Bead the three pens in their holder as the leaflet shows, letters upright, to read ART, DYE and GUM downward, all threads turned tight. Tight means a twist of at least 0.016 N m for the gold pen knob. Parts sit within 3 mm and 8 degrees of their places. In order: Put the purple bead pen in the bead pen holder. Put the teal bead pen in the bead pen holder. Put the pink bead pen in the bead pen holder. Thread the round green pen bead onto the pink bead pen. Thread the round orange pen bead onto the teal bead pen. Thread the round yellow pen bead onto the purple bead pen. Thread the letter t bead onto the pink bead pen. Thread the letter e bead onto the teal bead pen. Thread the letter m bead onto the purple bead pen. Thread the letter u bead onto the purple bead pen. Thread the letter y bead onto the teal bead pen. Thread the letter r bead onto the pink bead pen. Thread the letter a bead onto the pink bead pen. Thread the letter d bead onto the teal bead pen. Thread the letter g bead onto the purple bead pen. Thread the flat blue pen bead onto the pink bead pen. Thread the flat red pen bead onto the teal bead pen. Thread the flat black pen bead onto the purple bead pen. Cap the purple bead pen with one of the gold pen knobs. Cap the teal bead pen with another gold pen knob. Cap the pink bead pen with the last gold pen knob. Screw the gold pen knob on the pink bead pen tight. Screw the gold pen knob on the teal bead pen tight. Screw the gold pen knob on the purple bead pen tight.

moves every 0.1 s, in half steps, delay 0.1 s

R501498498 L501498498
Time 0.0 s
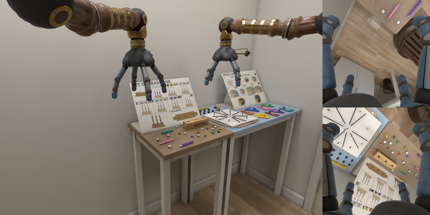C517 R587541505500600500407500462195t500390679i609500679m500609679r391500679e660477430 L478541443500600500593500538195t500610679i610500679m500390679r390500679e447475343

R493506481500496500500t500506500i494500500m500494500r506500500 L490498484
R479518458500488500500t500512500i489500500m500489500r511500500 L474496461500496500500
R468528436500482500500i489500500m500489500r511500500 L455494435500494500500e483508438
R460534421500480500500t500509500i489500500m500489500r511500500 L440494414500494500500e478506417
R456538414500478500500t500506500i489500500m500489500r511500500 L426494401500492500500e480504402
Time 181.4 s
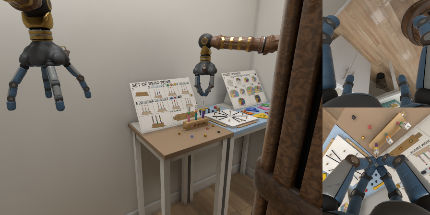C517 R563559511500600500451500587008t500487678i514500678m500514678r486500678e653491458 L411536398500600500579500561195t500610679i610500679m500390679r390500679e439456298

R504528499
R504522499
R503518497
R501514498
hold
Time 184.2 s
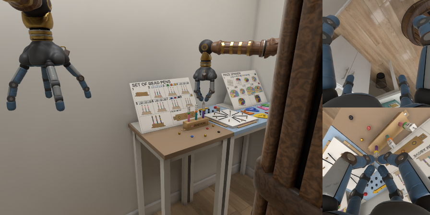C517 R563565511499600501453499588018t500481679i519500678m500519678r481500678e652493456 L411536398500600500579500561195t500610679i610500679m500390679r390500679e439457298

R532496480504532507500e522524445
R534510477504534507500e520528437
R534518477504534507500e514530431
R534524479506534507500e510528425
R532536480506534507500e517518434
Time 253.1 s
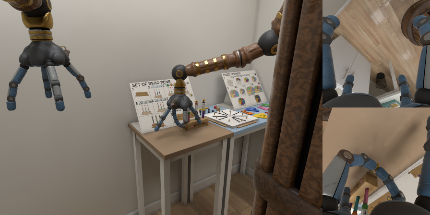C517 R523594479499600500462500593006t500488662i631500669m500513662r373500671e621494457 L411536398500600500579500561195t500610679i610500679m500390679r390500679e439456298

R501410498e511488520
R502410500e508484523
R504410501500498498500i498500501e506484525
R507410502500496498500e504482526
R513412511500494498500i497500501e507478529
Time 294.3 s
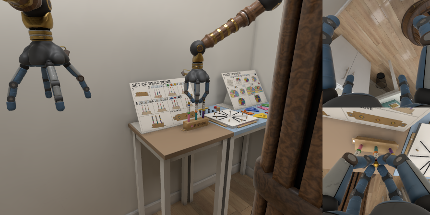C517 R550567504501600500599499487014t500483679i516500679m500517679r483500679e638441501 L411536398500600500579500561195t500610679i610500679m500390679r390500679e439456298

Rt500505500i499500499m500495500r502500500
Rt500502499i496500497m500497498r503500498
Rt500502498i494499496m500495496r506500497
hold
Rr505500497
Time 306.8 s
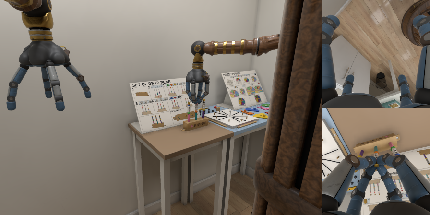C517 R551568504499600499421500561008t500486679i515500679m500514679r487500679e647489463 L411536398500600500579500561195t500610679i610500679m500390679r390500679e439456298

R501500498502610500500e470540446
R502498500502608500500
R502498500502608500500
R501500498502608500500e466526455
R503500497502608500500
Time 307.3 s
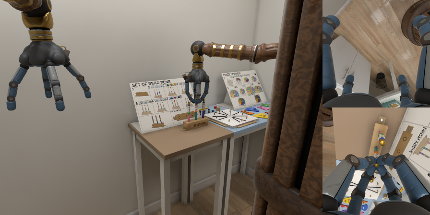C517 R550568504499600499514501599008t500486679i515500679m500514679r487500679e639500447 L411536398500600500579500561195t500610679i610500679m500390679r390500679e439457298

R501500498502604500500
R501500498502602500500e473510474
R502498500502604500500
R502498500502604500500
R501500498500600500500e480506486
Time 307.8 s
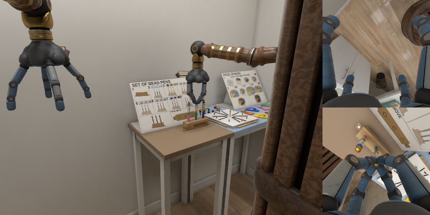C517 R551568504500600500591500541008t500486679i515500679m500514679r487500679e631504437 L411536398500600500579500561195t500610679i610500679m500390679r390500679e439456298

R501500498500598500500
R504498499502598500500
R504500499502596500500
R502500500500566500500i496501498m498496498r505498498
hold
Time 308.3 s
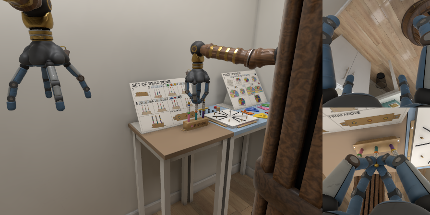C517 R551568504500600500588500453008t500486679i515500679m500514679r487500679e626506432 L411536398500600500579500561195t500610679i610500679m500390679r390500679e439456298

hold
hold
R504498499502500500500t500502499i497500499m500497499r503500498
Rt500501500i499500500m500499500r501500500
R501500498500500500500t500499500i501500500m500501500r499500500
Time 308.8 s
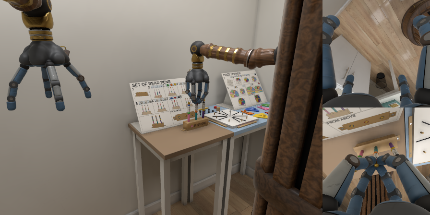C517 R551568504501600500586500449009t500486679i515500679m499515679r486499680e626506432 L411536398500600500579500561195t500610679i610500679m500390679r390500679e439456298

Rt500498500i502500500m500501500r498500500
Rt500498499i503500499m500502499r498500499
Rt500497500i503500500m500503500r497500500
Rt500496500i504500500m500504500r495500500
hold
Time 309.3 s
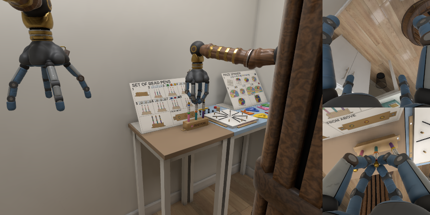C517 R550568504501600500586499449014t500483679i518500679m499517679r483500679e625506432 L411536398500600500579500561195t500610679i610500679m500390679r390500679e439457298

hold
Rm501501500
R504498499500484500500
R504498499500446500500e510496516
R502498500500414500500
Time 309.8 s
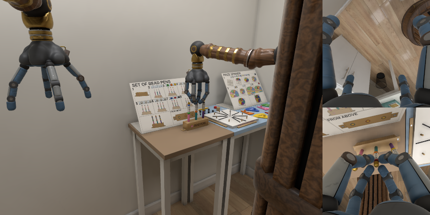C517 R551568504501600500591499459019t500480679i520500679m500520679r480500679e626506432 L411536398500600500579500561195t500610679i610500679m500390679r390500679e439456298

R504498499500402500500
R504498499498400500500e518492522
R504500499498400500500
R504500499500398500500e522488530
R502498500500396502500
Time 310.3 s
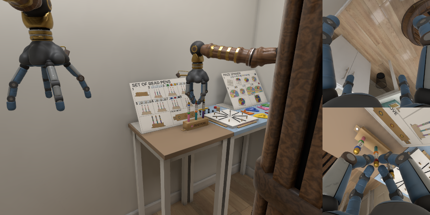C517 R551568504501600500587499549020t500480679i520500679m500520679r480500679e630505437 L411536398500600500579500561195t500610679i610500679m500390679r390500679e439457298

R502498500499396502500e526484537
R504498499498396500500
R504498499500394500500e528476549
R502498500500392500500
R504498499498392500500
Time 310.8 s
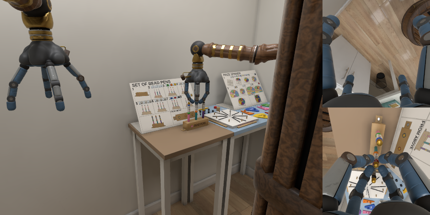C517 R550568504500600501504499600020t500480679i520500679m500520679r480500679e638501446 L411536398500600500579500561195t500610679i610500679m500390679r390500679e439457298

R504498499498392500500e527462561
R502498500498392500500
R502498501498392500500
R502498500498390500500e520452565
R504498499498390500500
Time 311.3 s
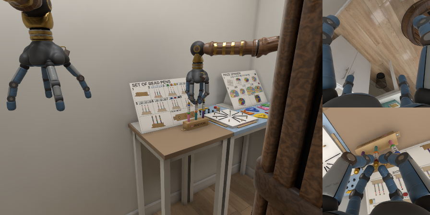C517 R550568504500600500416500554020t500480679i520500679m500520679r480500679e646491460 L411536398500600500579500561195t500610679i610500679m500390679r390500679e439456298

R504498499498392500500
R501496498498392500500e507444560
R502496500498392500500
R502498500498392500500
R502498500498392500500
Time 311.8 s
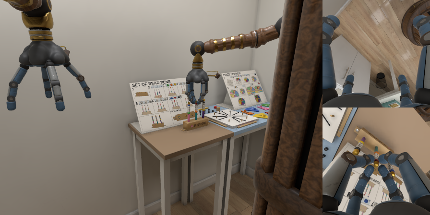C517 R551568504501600500411500454020t500480679i520500679m500520679r480500679e649476477 L411536398500600500579500561195t500610679i610500679m500390679r390500679e439457298

R502498500499392502500e491442548
R504498499499396502500
R504498499500398500500
R503498497500396500500
R502498500498396500500
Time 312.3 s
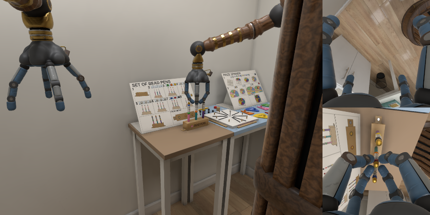C517 R551568504501600500492500400020t500480679i520500679m500520679r480500679e647462489 L411536398500600500579500561195t500610679i610500679m500390679r390500679e439456298

R502498500498396500500
R504498499500396500500e477450532
R504496499500398500500
R502496500498398500500
R501498498498400500500
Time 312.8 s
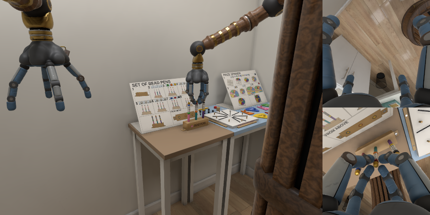C517 R551568504501600501579500439020t500480679i520500679m500520679r480500679e642448498 L411536398500600500579500561195t500610679i610500679m500390679r390500679e439457298

R502498500499410502500t500504500i497500500m500496500r505500500
R504498499498448500500t500505500i495500500m500494500r506500500
R504498499500484500500t500505500r507500499
Rt500505500i494500500m500494499r507500499
Ri494500500r507500499
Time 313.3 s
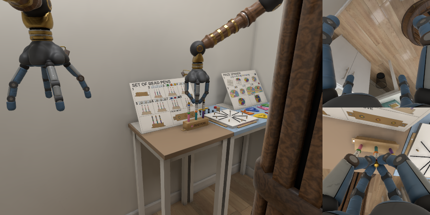C517 R551568504501600500599499488011t500485679i516500679m500515680r485500679e639442501 L411536398500600500579500561195t500610679i610500679m500390679r390500679e439457298

Rt500502499i498500499m500497499r502500499
Rt500504497i495500496m500493496r506500496
hold
hold
Rt500503498m500495497r505501497
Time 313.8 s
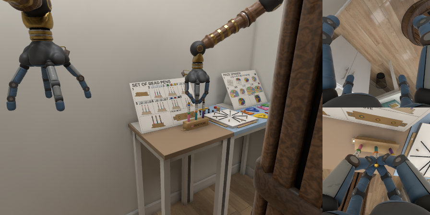C517 R551568504501600500599499487008t500486679i515500679m500514679r487499679e639442501 L411536398500600500579500561195t500610679i610500679m500390679r390500679e439457298

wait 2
R502498500500542500500e502512493
R502498500500584500500
R504500499500600500500
R504500499502602500500
R503500497502604500500e515542478
